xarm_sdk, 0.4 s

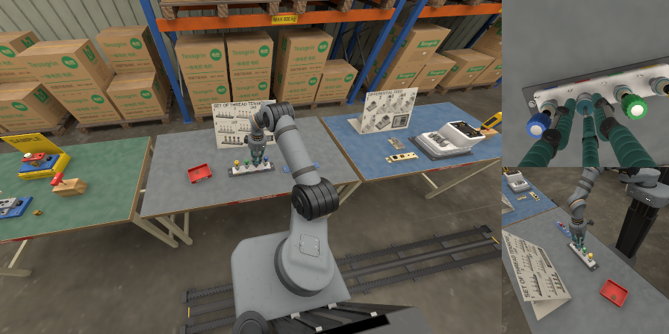R 650 1 80, 0 0 -100, -50 87 0, 27. Camera 13 155 880, 60 -11 -80, -18 -98 0
arm.set_servo_cartesian([650.5, 1.3, 79.6, 179.9, -0.2, -150.0])
arm.set_gripper_position(178)

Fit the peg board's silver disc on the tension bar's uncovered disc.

arm.set_servo_cartesian([650.4, 1.4, 62.6, 180.0, -0.1, -150.0])
arm.set_gripper_position(140)
